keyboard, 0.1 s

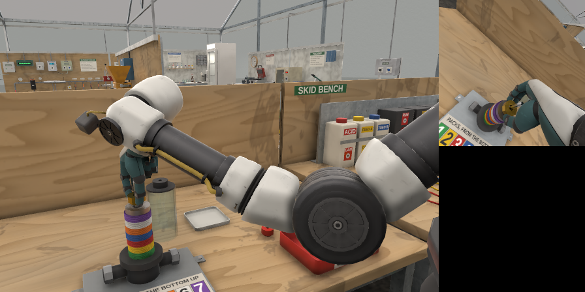R -171 242 564, -1 100 0, -51 0 86, 27, tips 15 27 124, 24 69 125, 6 69 125, -10 43 55, -22 42 50. Base. Camera 413, 0 24 97, 100 1 0

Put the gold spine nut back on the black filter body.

> e11 x15
